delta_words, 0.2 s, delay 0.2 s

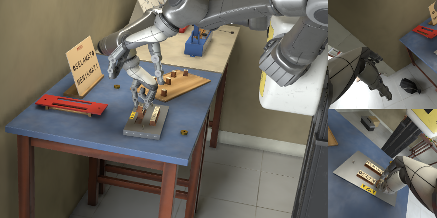R -14 745 1739, -14 99 2, 98 14 -14, 3, tips 16 37 134, 17 64 135, 7 48 67, -11 47 60. L -23 482 1315, 0 100 0, 98 0 -21, 104, tips 9 10 133, 25 -112 135, 6 -113 135, -11 -113 131. Base. Camera 815, 3 40 92, 100 -9 0

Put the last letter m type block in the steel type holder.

R right 2 down 19 away 2 cw 1 close 3t502518494i503482493m500500500r500500500 L right 0 B500500500
